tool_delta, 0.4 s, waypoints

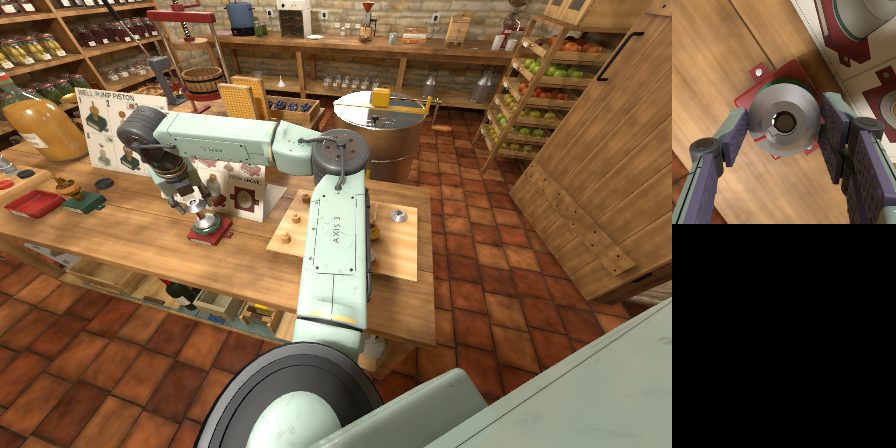R -399 428 463, -21 95 24, 75 0 66, 56. Base. Head -22 48. Camera 557, 0 74 67, 100 0 0

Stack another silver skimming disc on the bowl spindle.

R491501528500500500494 E501500
